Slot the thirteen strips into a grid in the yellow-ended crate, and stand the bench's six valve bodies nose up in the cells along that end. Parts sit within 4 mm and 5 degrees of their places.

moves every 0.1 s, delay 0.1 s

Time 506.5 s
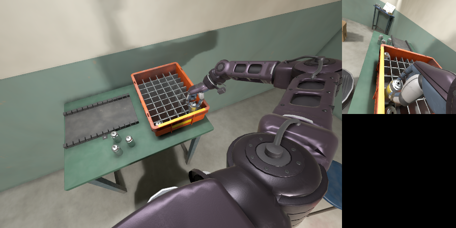C556 R527632352496597476401500517017t514519604i514559606m506537553r491536547l482535543e585559313 E467556

R499510500
R499512499500500501500
R498515500
R498518500
R499519500
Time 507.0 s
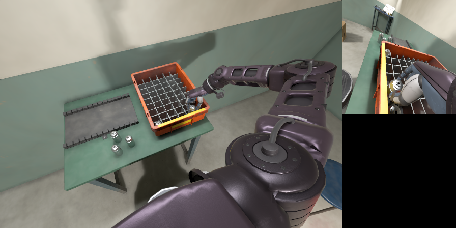C556 R526640353494597477402498517017t514519604i514559606m506537553r491536547l482535543e582562315 E467556

R500518499
R500515499
R499510499
R499505499
hold
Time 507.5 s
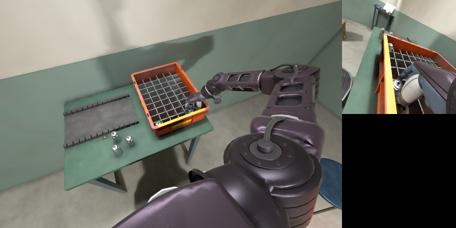C556 R526647353494597477402498517017t514519604i514559606m506537553r491536547l482535543e580566316 E467556

hold
R499499500
hold
hold
hold
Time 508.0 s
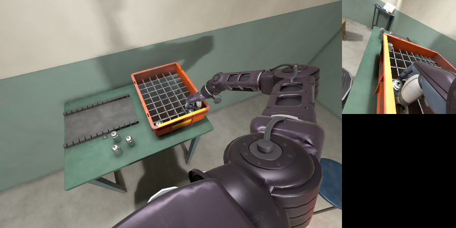C556 R526647353494597477402498517017t514519604i514559606m506537553r491536547l482535543e580566316 E467556

Rt502519495i502480494
Rt500509498i500490498
Rt500499500i500501500
Rt500497500i500503500
Rt500496500i501504500
hold
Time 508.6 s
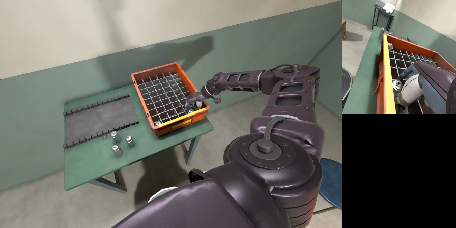C556 R526646353494597477402498517020t514516605i514562606m505537553r491536547l482535543e580566316 E467556

Rm500500501r500500501l500500501
R499496499t499500500i499500500m500499505r500500503l500499503
R499490498t499501500m500499506r500499503l501498503
R499478498i499499499m500499506r500498506l500499503
R499466498t499499500i499502499m500500505
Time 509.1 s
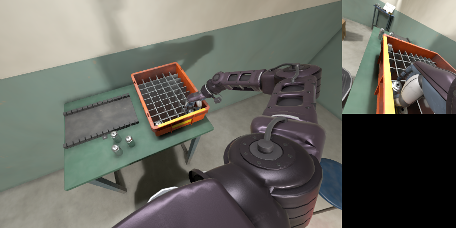C556 R526644352494597477402498517022t513515605i513564606m505536558r491535550l482533545e582563315 E467556

R490462494t500496500i500504500r500501503l500500501
R478465488500499500500i500504500r500500502l501500501
R465478481t500497500l501500501
R455491477500498500500l500500501
R450498474499497500500r500500501l500500501
